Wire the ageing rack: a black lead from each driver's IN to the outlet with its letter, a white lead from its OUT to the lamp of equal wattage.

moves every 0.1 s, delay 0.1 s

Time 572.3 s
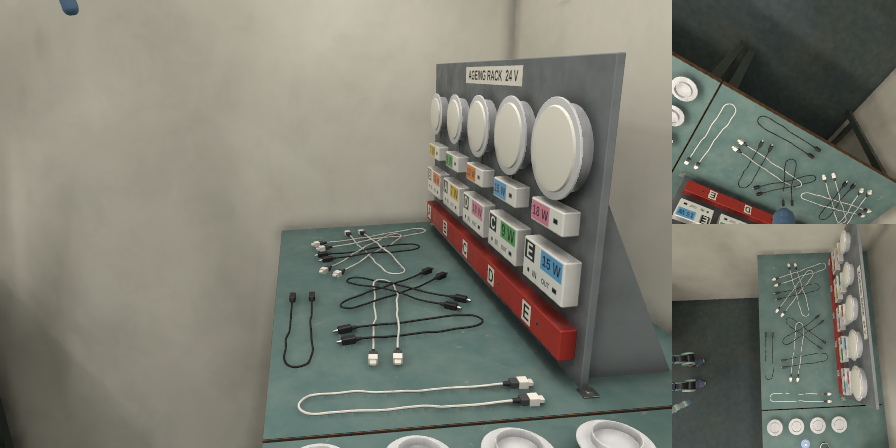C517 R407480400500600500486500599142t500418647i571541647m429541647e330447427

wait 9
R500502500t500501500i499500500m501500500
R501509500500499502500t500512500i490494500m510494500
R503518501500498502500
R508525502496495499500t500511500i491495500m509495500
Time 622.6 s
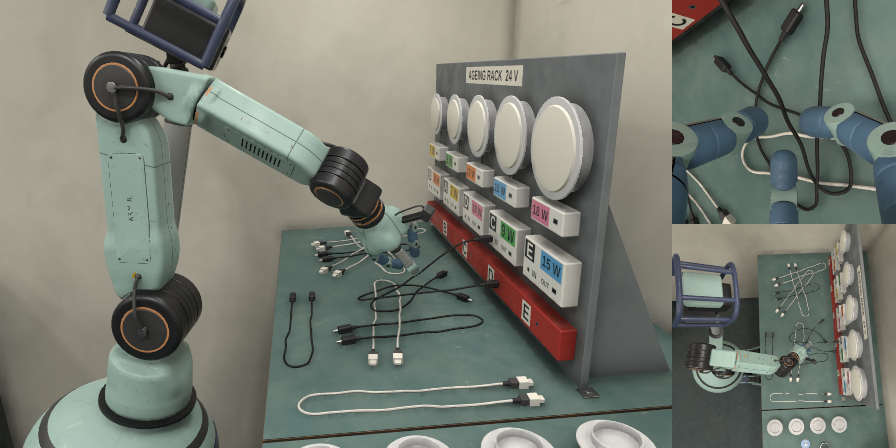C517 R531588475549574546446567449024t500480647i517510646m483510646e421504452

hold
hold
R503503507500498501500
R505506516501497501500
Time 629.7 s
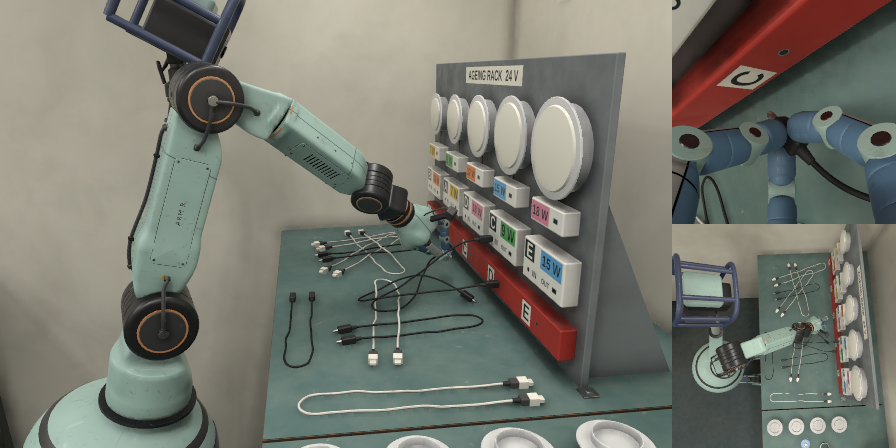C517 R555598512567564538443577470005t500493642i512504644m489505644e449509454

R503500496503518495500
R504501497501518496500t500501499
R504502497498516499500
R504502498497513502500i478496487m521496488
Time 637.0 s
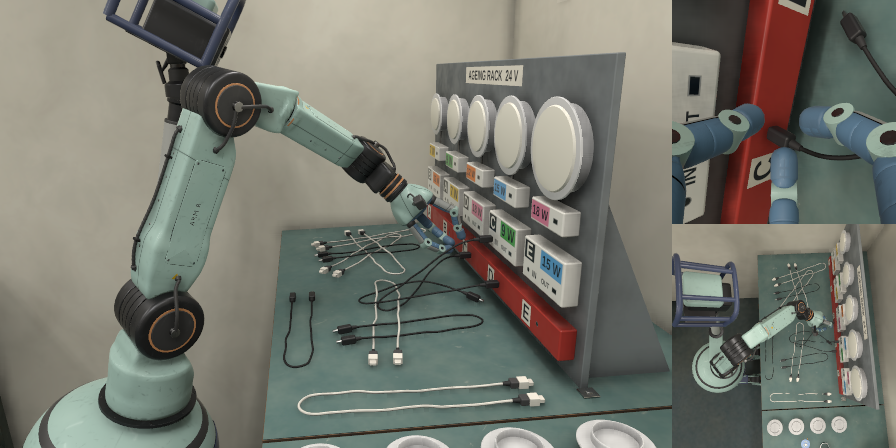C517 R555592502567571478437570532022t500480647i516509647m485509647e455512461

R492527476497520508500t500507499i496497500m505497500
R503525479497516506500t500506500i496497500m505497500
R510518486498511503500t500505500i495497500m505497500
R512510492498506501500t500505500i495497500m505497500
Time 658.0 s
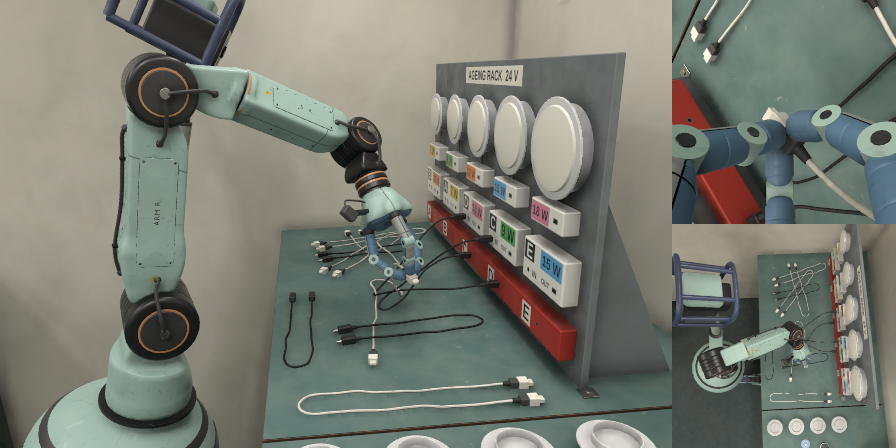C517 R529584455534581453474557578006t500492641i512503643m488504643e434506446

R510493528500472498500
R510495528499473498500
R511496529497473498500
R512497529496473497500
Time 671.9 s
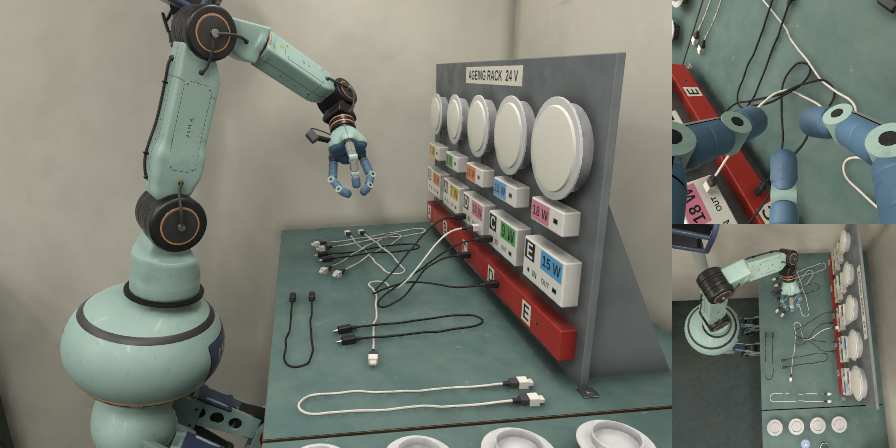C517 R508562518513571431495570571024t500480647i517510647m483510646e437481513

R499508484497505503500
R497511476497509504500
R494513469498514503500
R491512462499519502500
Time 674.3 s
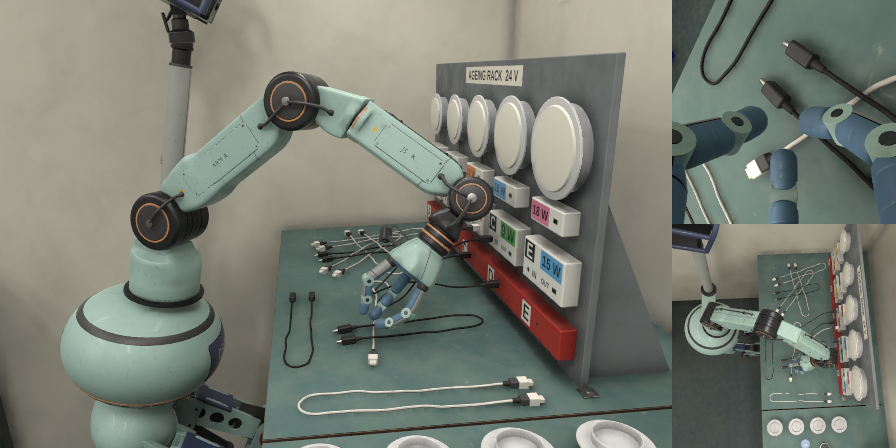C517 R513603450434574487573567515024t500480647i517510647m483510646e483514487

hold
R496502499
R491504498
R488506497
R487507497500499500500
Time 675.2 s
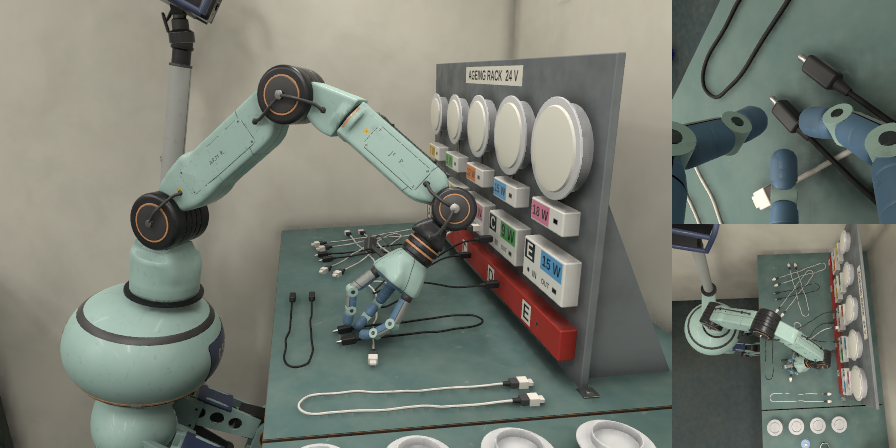C517 R505607448435574486573567516024t500480647i517510647m483510646e480511486

R493506499
R496506499
R499505500
R500504500
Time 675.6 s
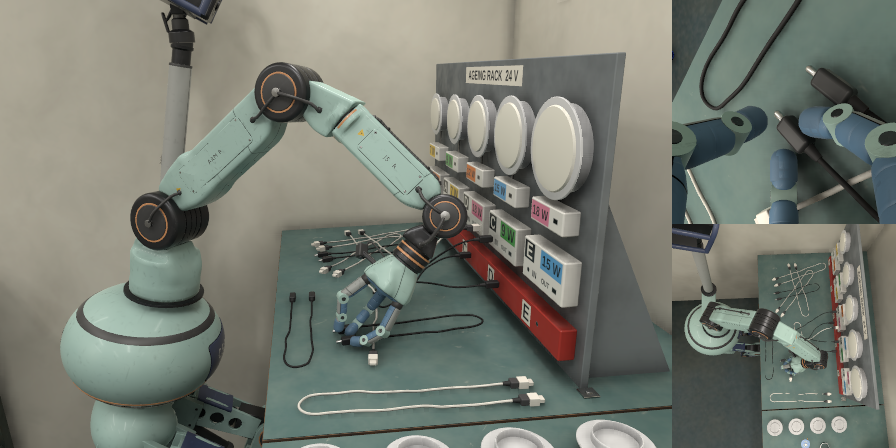C517 R502610447435574486573567516024t500480647i517510647m483510646e480511486

hold
R500501500i501501500
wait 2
R500501500t500503499i497499499m502499499
R500502500t500507497i491496496m508496496
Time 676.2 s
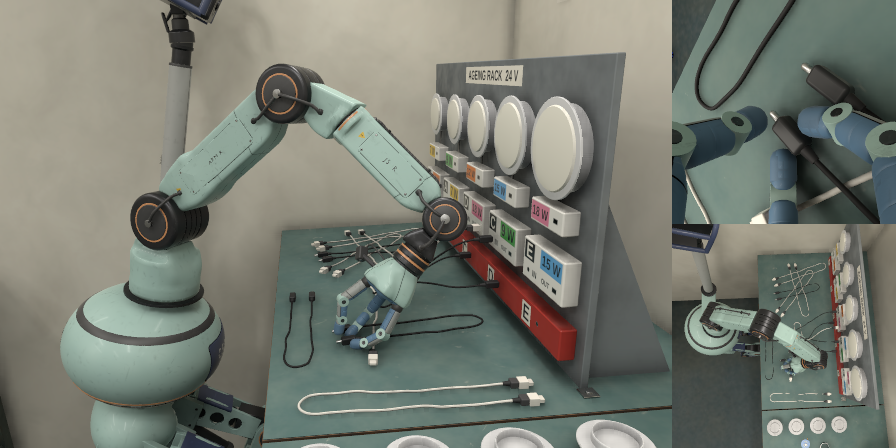C517 R502611447435574486573567516023t500480647i517509646m483509646e480511486

R500503500t500512495i485492493m514492493
Rt500511495i486492493m514493493
R500502500t500510495i485492491m515493492
R500502500t500508496i483493490m517493491
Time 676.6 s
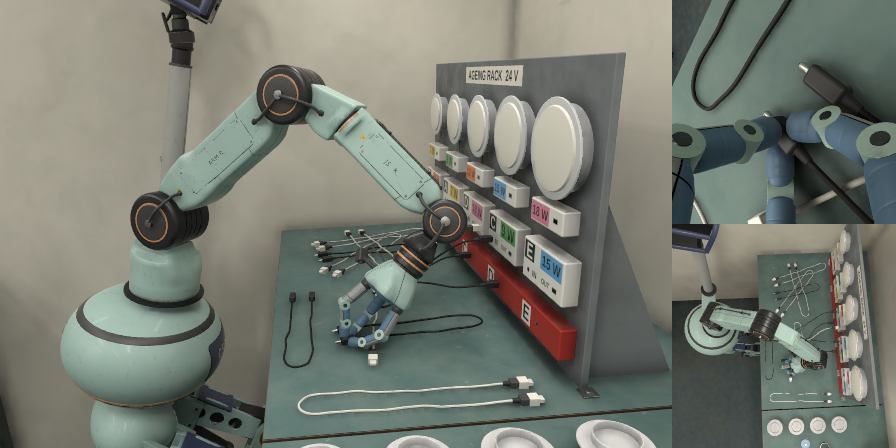C517 R502612447435574486573567516008t500490642i512504644m488504644e480512486

R500502500t500506497i483494490
R500503500m516494491
Ri483495490
Rm517495490
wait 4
R499499500
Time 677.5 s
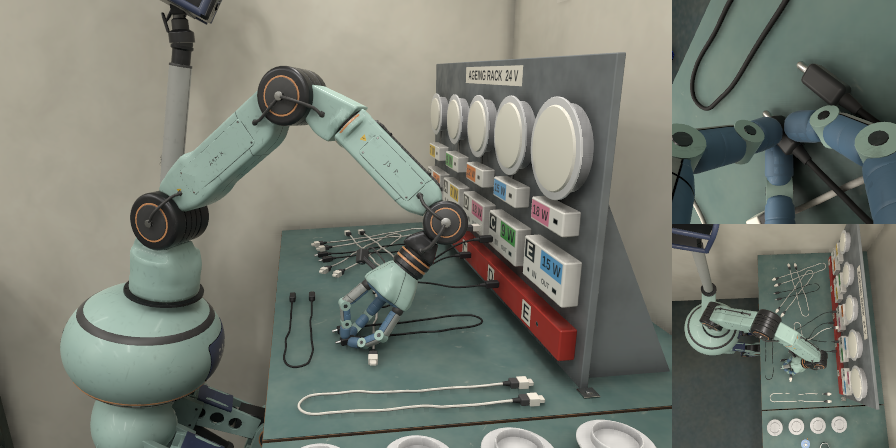C517 R502612447434574486572567516007t500490642i511503644m488503644e481512486

R499495500
R500490500i482496490m517496491
R501486500m517496490
R503484500
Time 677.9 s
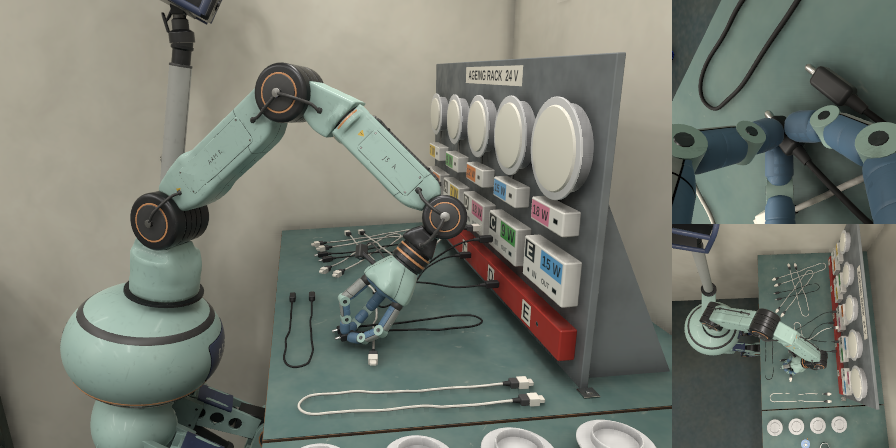C517 R502609447435574486573567516006t500491642i511503644m488503644e480511486

R504483501m518496490
R504484501
R503487500
R502492500t500504498i481496489
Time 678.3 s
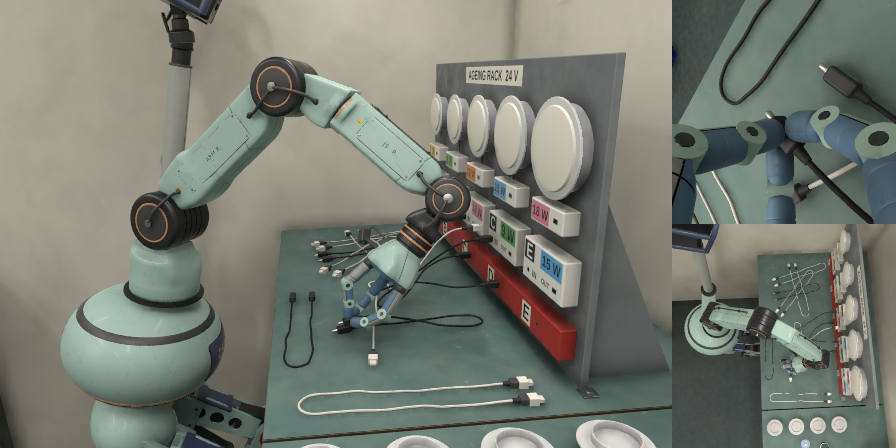C517 R504601448435574486573567516006t500491642i511503644m488504644e477508487

hold
Rm518496490
Ri481497489
R501499500
R504492499499499497500
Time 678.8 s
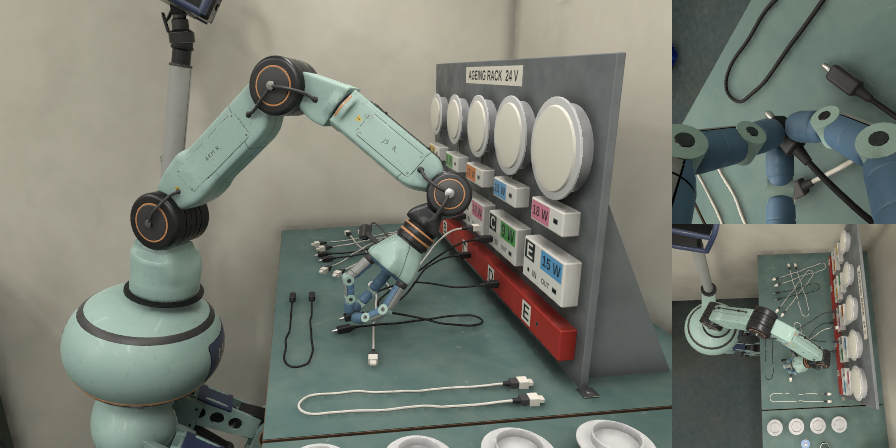C517 R504601448435574486573567516006t500491642i511503644m488504644e477508487

R508485497497496494500
R510483497496491493500m519497489
R511486497496486494500
R511489496495480494500
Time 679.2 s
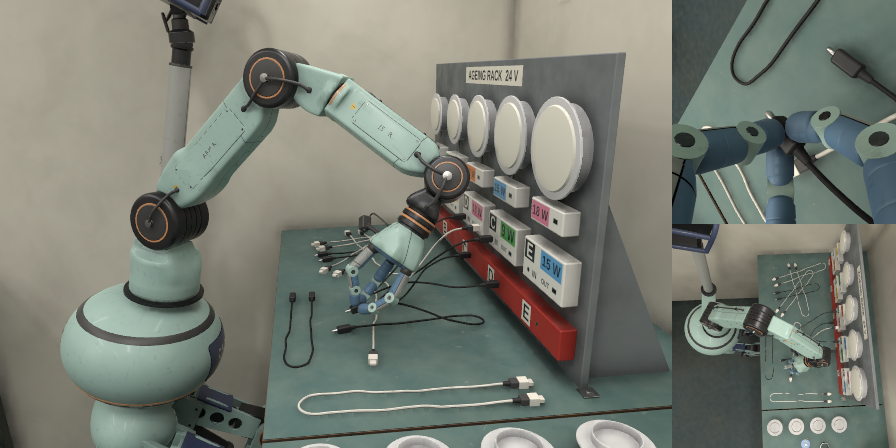C517 R508595446443579477576561520006t500492642i511504644m488504644e473502491

R511490496495476493500i480497488
R511492497496473494500
R511494496496472496500t500503499
R511496495496472496500t500502499m520496489
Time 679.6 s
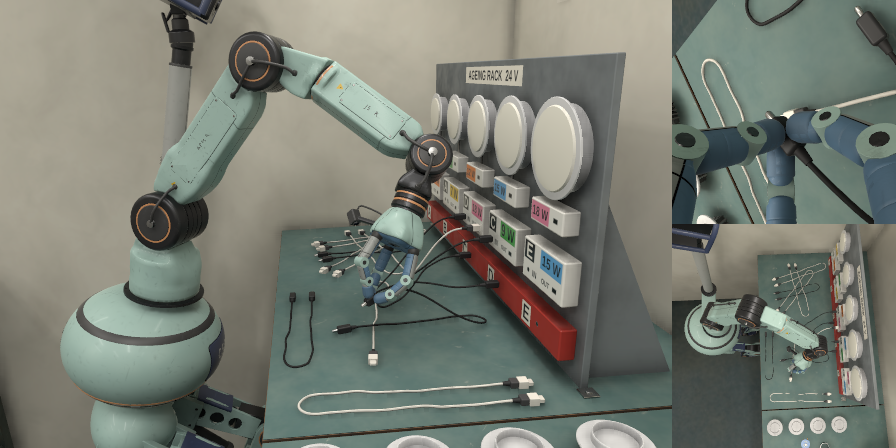C517 R514591444463581454569557545006t500492642i511504644m488505644e464494497

R511497495496473497500
R511498495496472498500
R511500495496472499500
R511501495497472500500
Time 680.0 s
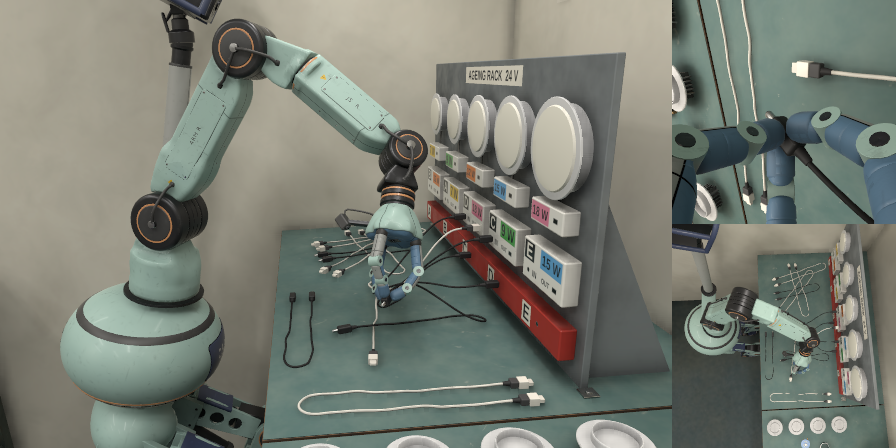C517 R519590442486579441551557564006t500492642i511504644m488504644e458490500

R511501494497472500500m520496488
R511501494497472500500t500502499i479496488
R512502494498472501500
R512503493498472502500
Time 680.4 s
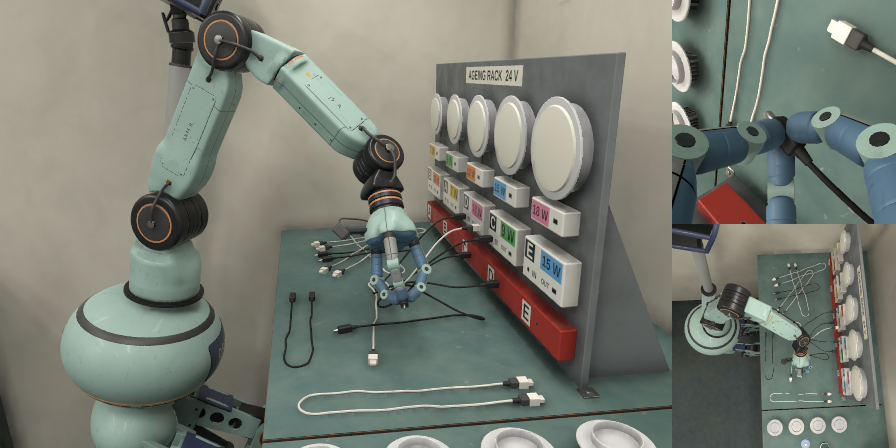C517 R525590439513576437520560577006t500492642i511504644m488504644e452487501

R512503493497472502500
R513504493498472502500t500501499m521496488
R514504493498473502500
R514504493498473503500t500501500
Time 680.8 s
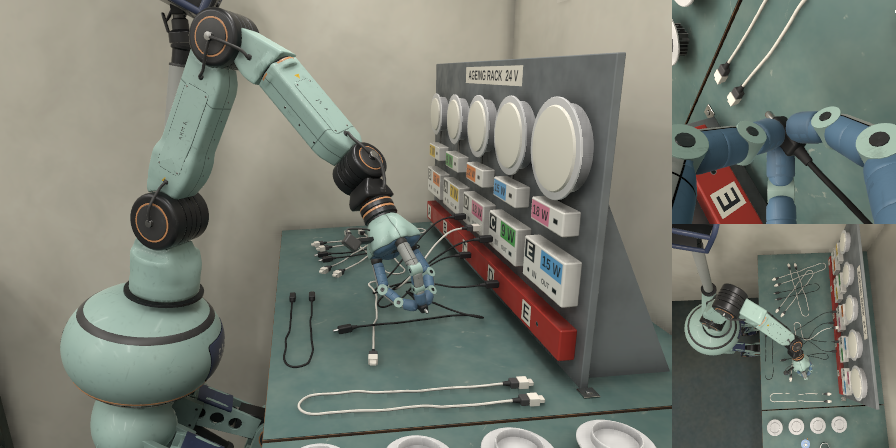C517 R531592437536575445484563576006t500492642i511504644m488504644e450486500

R514504493498474503500
R514503494498476501500i479497487
R512503495498480500500
R512503494497480500500
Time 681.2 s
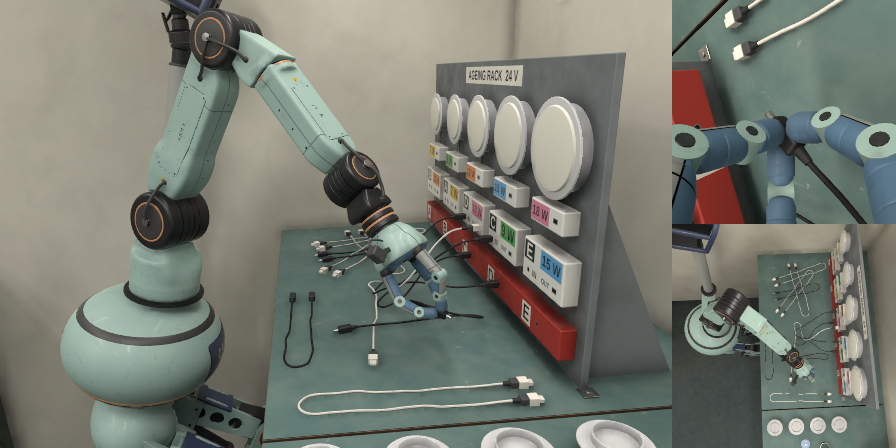C517 R539594435554575462452564560006t500491642i511504644m488504644e452488495

R515503493495477499500
R519504493494474498500
R521505492494473497500
R522505493495473497500
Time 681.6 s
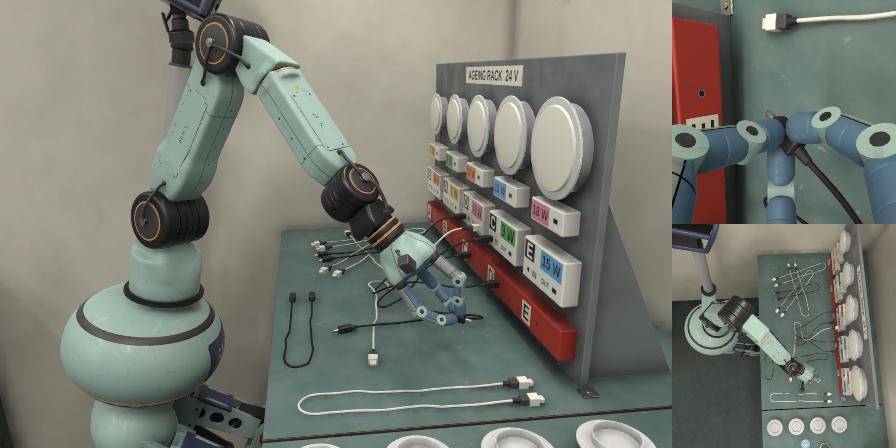C517 R546596432566572478436569534006t500491642i511504644m488504644e457492487

R523504493495474497500
R524504494495477496500m522497487
R526504496496483496500i478497487
R527503497497488497500t500501500
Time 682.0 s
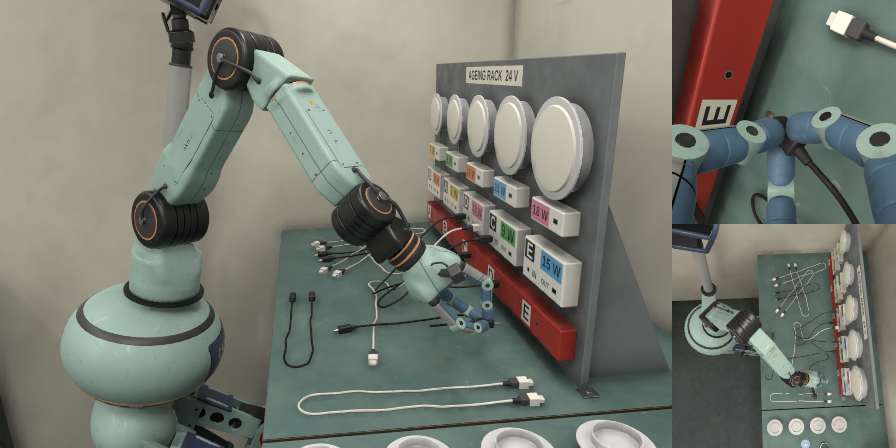C517 R555598431573568497432573507006t500491642i511504644m488504644e463498480

R523502499498493497500i479497488m521497488
R517501499499497498500t501500500
R509500500
R503500500500500499500
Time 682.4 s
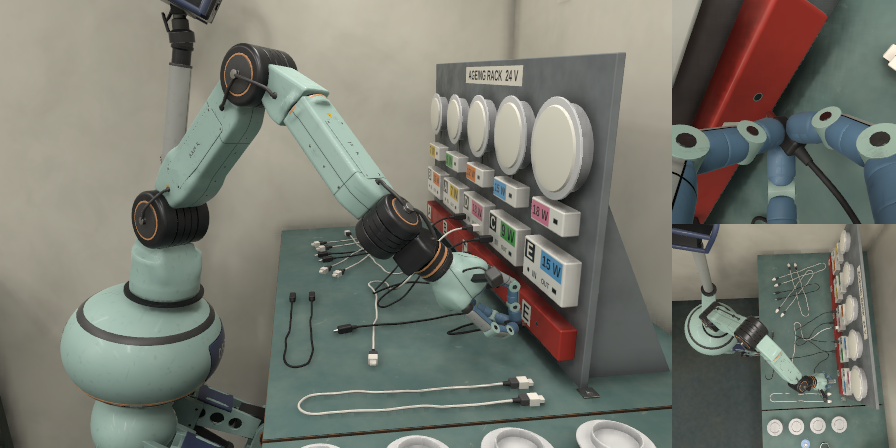C517 R565599431575566504435575496006t500491643i511504644m488505644e468503475

Ri478497487
hold
hold
R501500499501500501500i479498488
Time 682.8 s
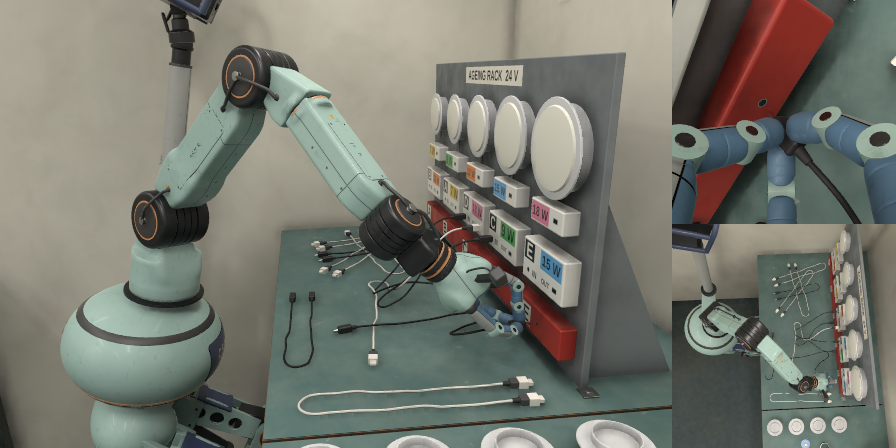C517 R566599431576565505435576496006t500491642i511504644m488505644e468504475

R503500499501499501500
R505500499
R505501500t500499500i478498487
R504501500m522497487
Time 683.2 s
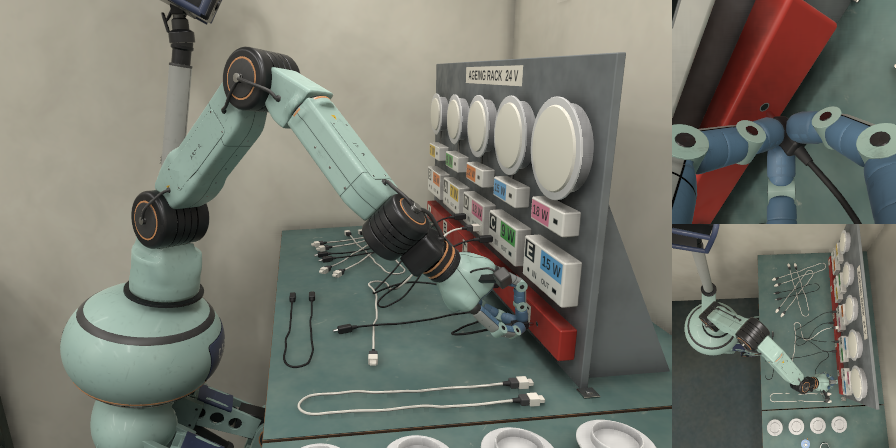C517 R567599430575566506434575496006t500491642i511504644m488505644e469505474

R504500500i478498488
R504500501i479498488m521497488
R504500501
hold
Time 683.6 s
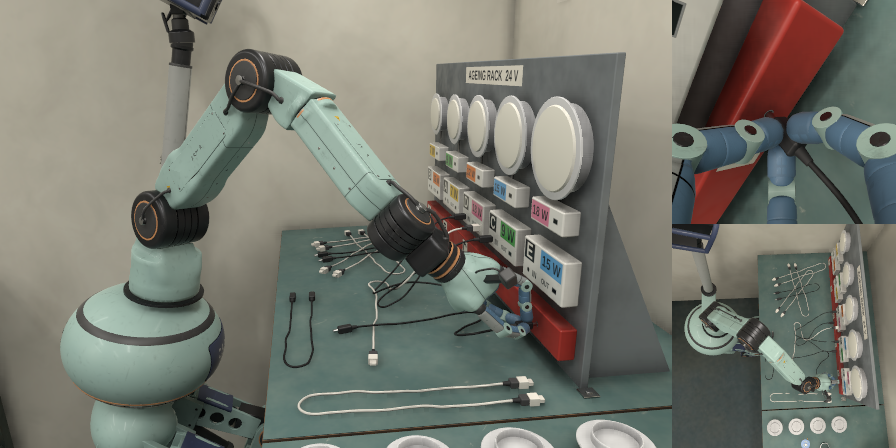C517 R569599430575566506434575496007t500491642i511505644m488505644e470506474

Rt500500501
hold
hold
R504501501t500503499i474494483m525494484
R507502501t500508496i469491477m530490478
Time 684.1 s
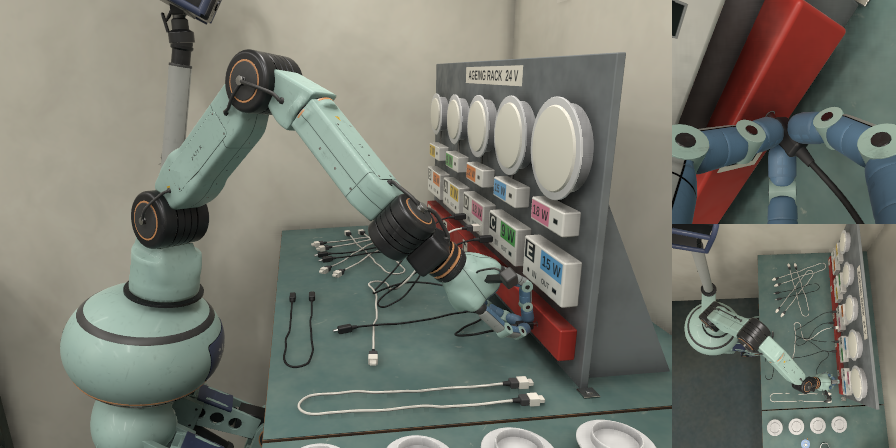C517 R569599431575566506434575496007t500491643i511505644m488505644e470506474

R508502501t500508495i468490476m531490476
R508502501
R509503501i470491478m530490477
R509503501m529490478
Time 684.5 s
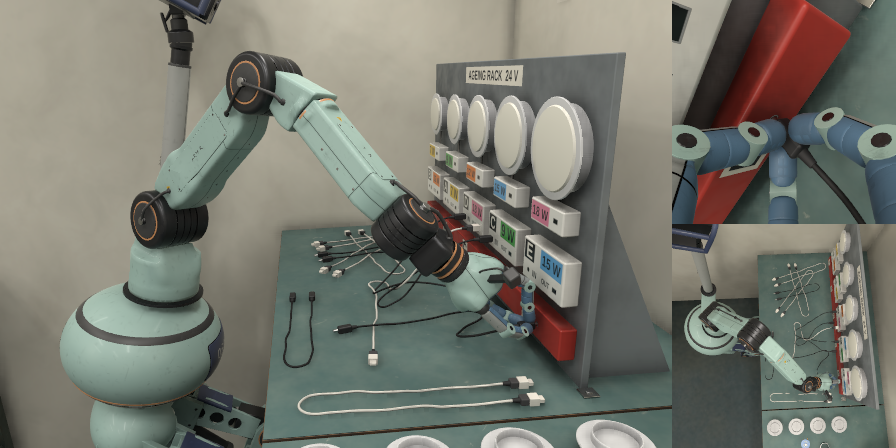C517 R571599431575566506434575496006t500493641i511506644m488506643e471507474

R509503501t500512492i475486481m525486482
hold
hold
Rm525487482
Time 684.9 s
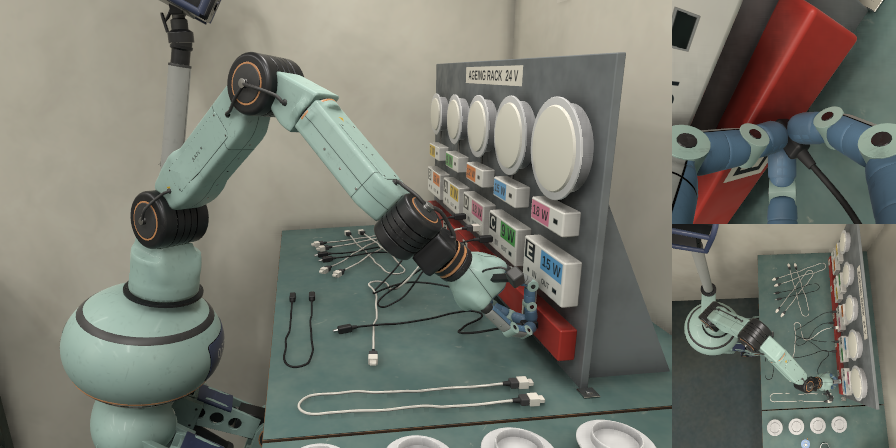C517 R572599431575566506435576496005t500494641i511505643m489505643e471507474

hold
R505503501t500510494i476488483m523488484
R503501501t500508495i478489485m521489486
R501501500i479490486m520490487
R499501500t500507496i479490487
R499500500i480491487m519491488
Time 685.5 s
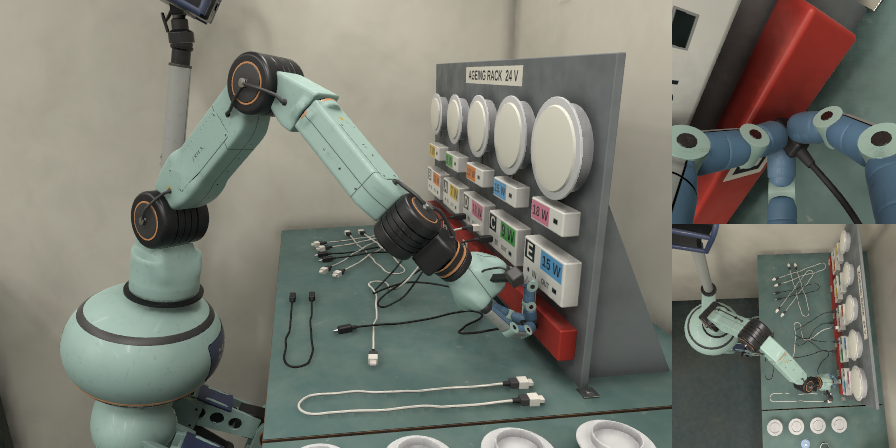C517 R571599431575566506435575496005t500494641i511504643m488505643e471506474

Rt500506496i480492488
Rm519492489
Rm518492489
Ri482493489m517493490
Rt500503498i491496495m509497495
R499500500t500499500i500501500m500501500
Rt500497500i502501500m498501500
Rt500495501i503502500m497502500
R500500500t500490503i506505501m494505501
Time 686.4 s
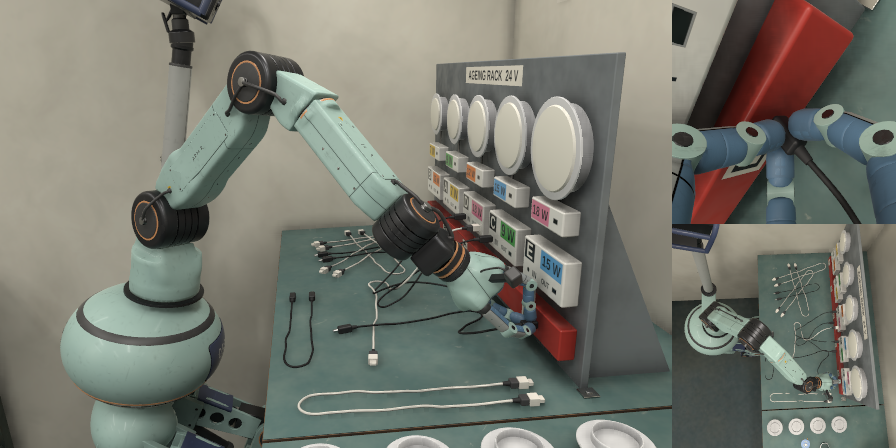C517 R571599431575566506435576496009t500491641i514505644m486505644e471506474

Rt500489504i507507502m493507502
Rt500490504
Rt500491504m497503502
R500499500t500489504i502502501
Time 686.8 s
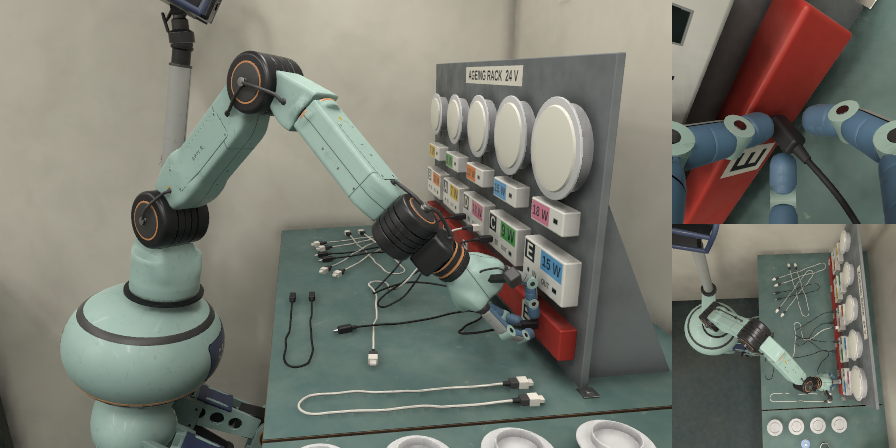C517 R570599431575566506434575496026t500484643i520511646m480511646e470506474

R500498500t500488505m499501501
R500498500t500487504
Rt500486504
Rt500486504
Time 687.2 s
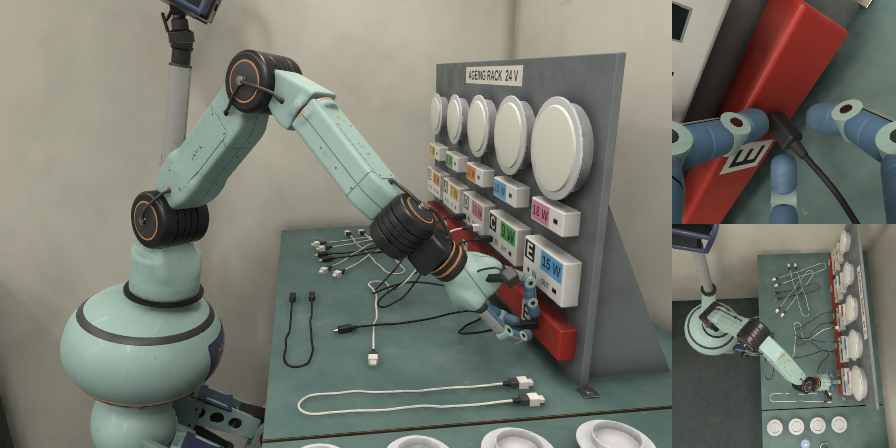C517 R570599430575566506434575496030t500480645i521512646m479512647e470506474

Rt500486504
R503499501500500500500t500489504i499500500m501499500
R498495501500502500500t500497502i497499499m503498499
R491490501501504500500t500505498i489494495m511494495
R482485501502509501500t500514494i481489490m519489490
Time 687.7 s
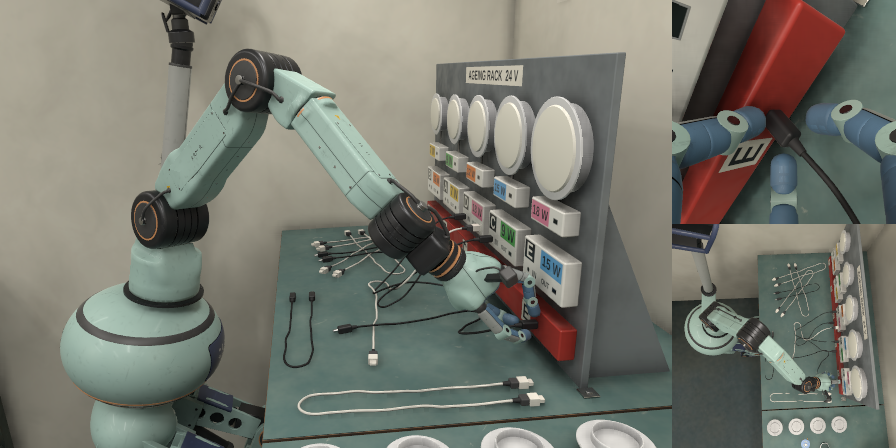C517 R569598430575566505434575497030t500478646i520512646m480512646e469505475

R475480501502515501500t500520491i478487487m522487487
R469475503503520500500i484491491m516491491
R464473505504523499500t500493504i507504506m493504506
R462473506504526499500t500489506i512508508m488508508
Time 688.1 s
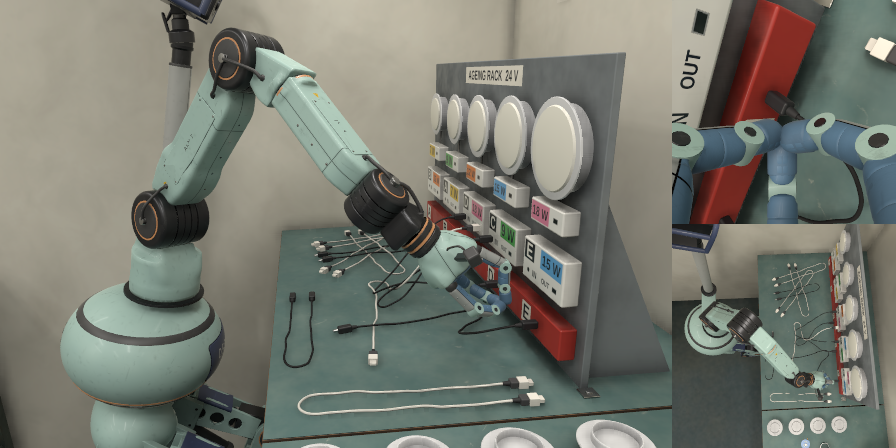C517 R557588430574566489436575517000t500491641i506502639m494502639e457492486

R463474507505527499500
R465475509506528498500m493505503
R467477509506528497500
R470481509506526496500
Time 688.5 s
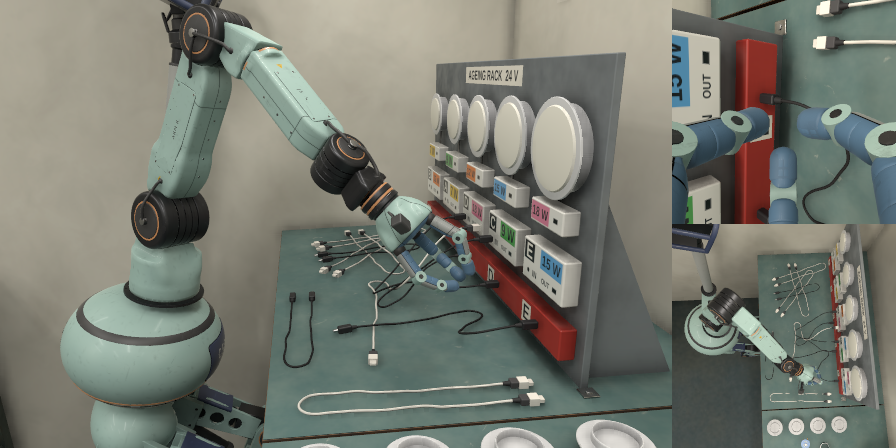C517 R540576432567566465452574547023t500480647i517510646m483509646e442483500

R474485509505524495500
R477488509505523495500
R478489511505525493500
R479490512505526492500
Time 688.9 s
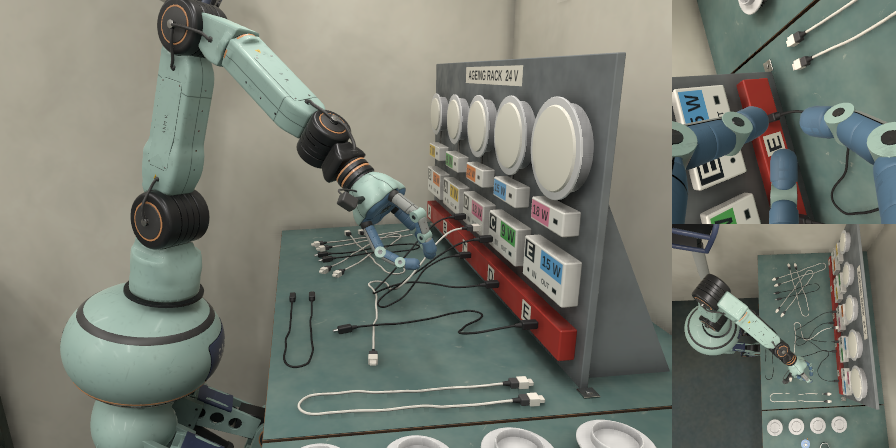C517 R530569435557565450474572564024t500480647i517510647m483510646e433480507

R481493513506526493500
R483496513507526494500
R486498513508526495500
R488501514509527496500
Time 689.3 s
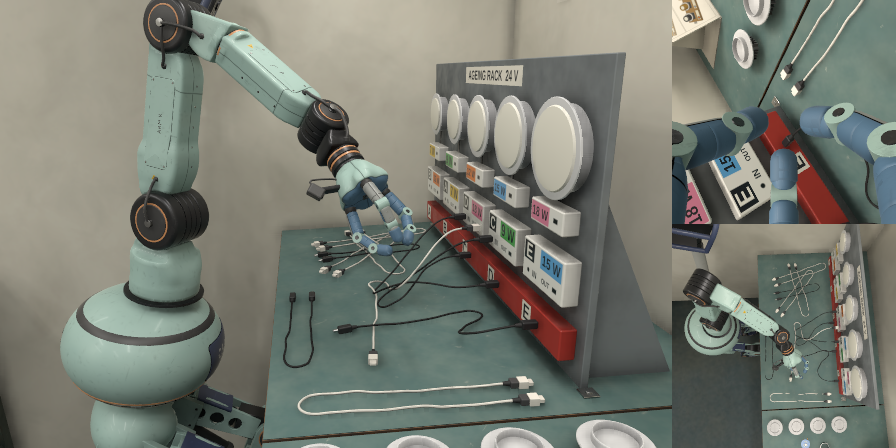C517 R520566440541565436510567574024t500480647i517510647m483510646e426479510

R491504514509527497500
R494507514509527499500
R497510513510527500500
R498513513509526501500
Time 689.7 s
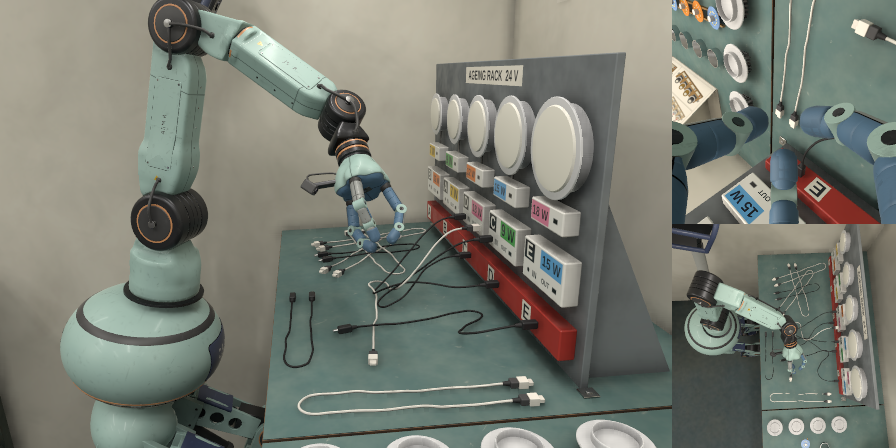C517 R514568447513573433547554569024t500480647i518510647m483510646e433480508

R499515513509526503500
R501518513509526505500
R503521511509526506500
R503523511508526507500
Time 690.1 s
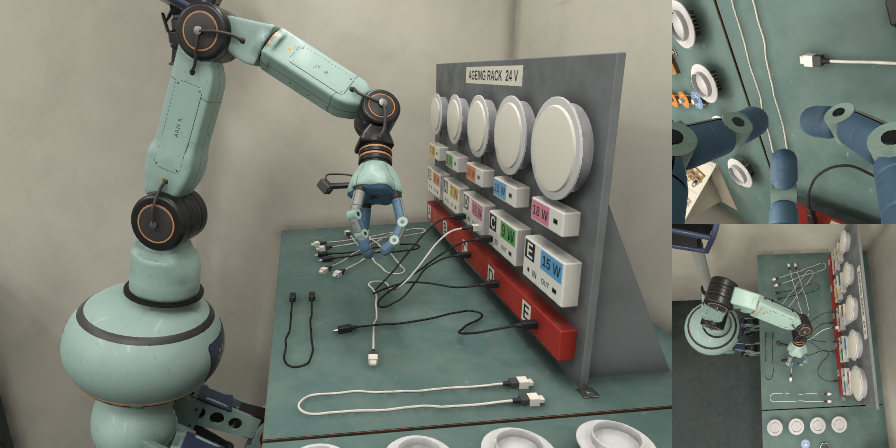C517 R513574452488581442567550555024t500480647i518510647m483510646e445484505

R503526510508526509500
R504529509508524510500
R504531508507522510500
R502531506506520510500
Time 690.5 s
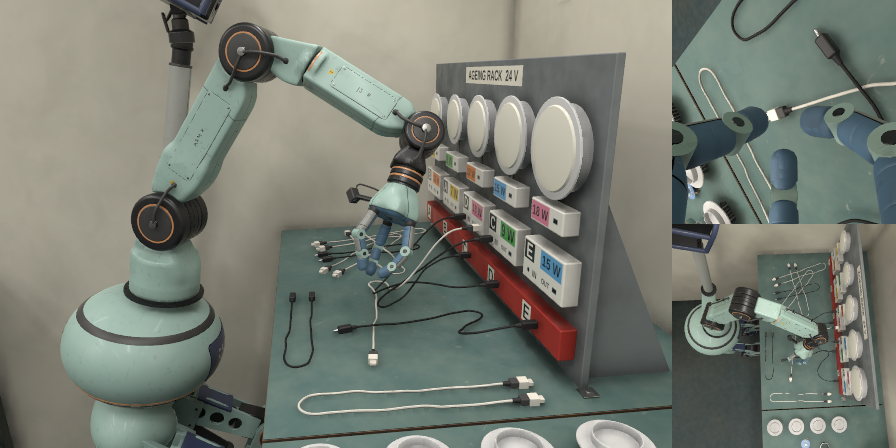C517 R514587458454582466578556530024t500480647i518510647m483510646e469498498

R499531504506516510500
R498529503505512509500
R497523501503506506500
R496516500502502504500
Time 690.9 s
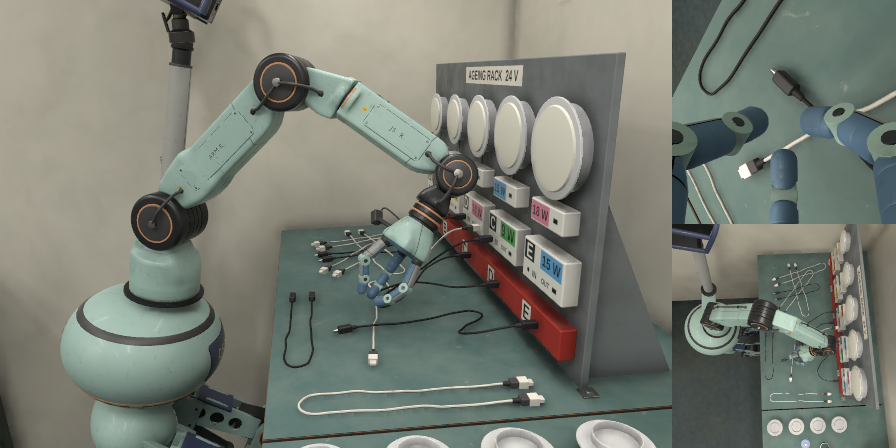C517 R513600460437576483574565517024t500480647i518510647m483510646e480509493

R497508500
hold
hold
R496502499500499500500
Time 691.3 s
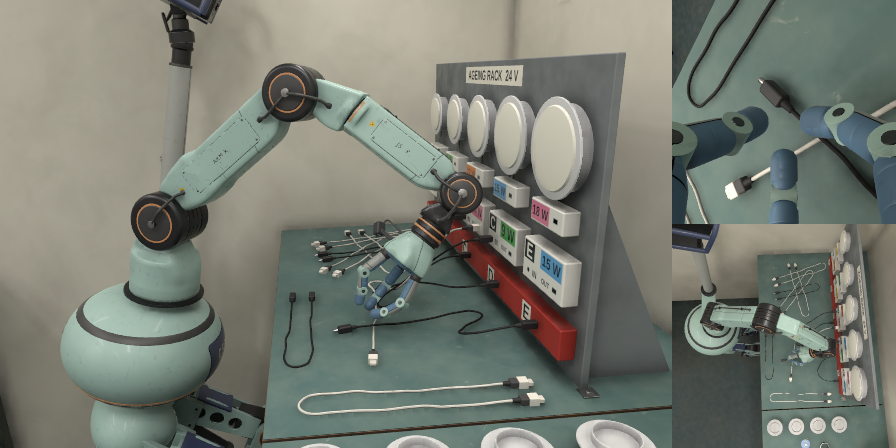C517 R512603460435574485572567517024t500480647i518510647m483510646e481511492

R491504497
R488505497500499500500
R487507497
R487507497500499500500
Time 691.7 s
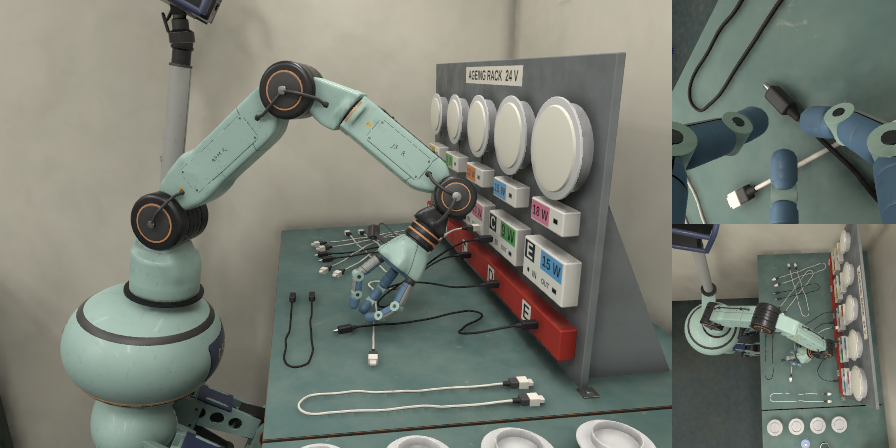C517 R508605459435574484572567518024t500480647i518510647m483510646e480509492

R487507496
R488506497
R489505498
R493506498
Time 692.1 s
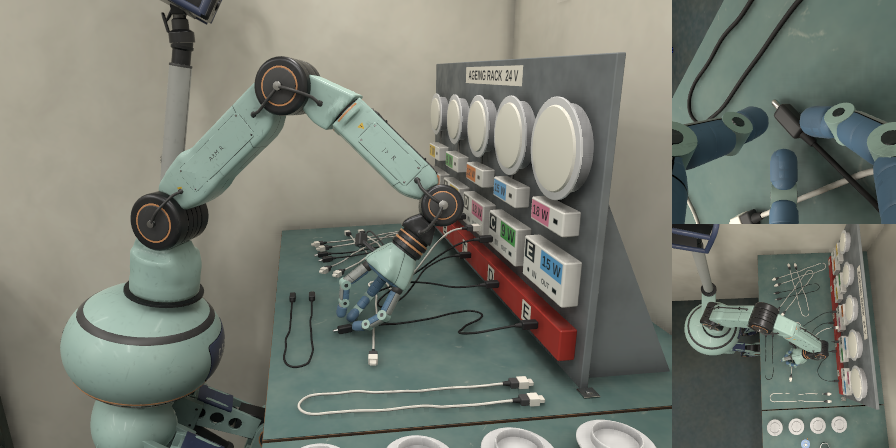C517 R503608458435574483572567519024t500480647i517510647m483510646e478508492

R497506499
R499505500
R500504500
R500502500
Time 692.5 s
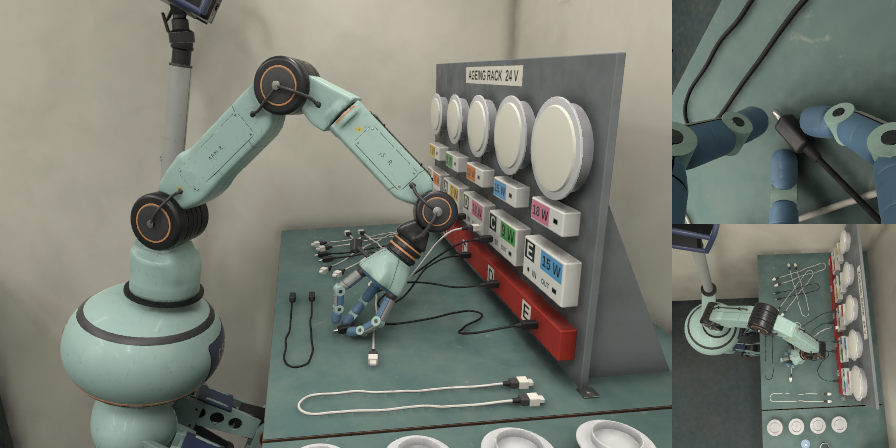C517 R501610457435574483572567519024t500480647i518510647m483510646e478508491

Ri500501500
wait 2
Rt500503499i497500499m502500499
R500501500t500508497i491496496m509496496
Rt500514494i483492492m516491492
R500501500t500515492i481489489m519489489
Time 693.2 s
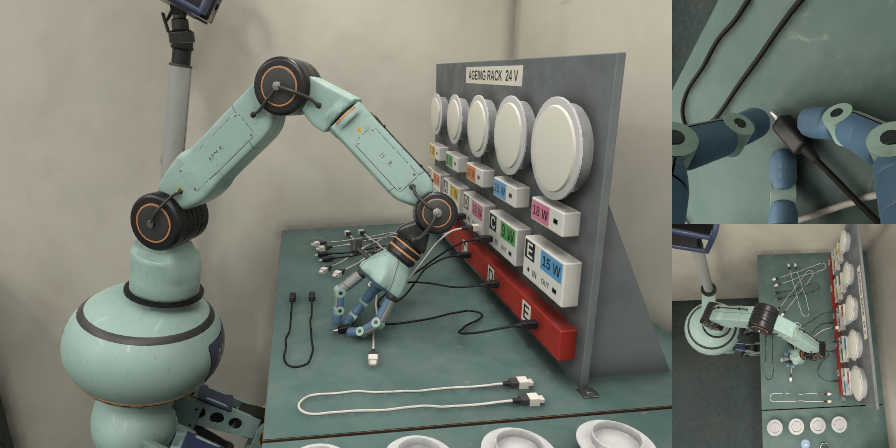C517 R501611457435574483572567519018t500483646i515508645m485508645e479508491

Rt500510495i484492491m516492491
Rt500501500i491498496m509498496
Rt500503499i486496493m514496493
R500501500t500505498i483494491m517495491
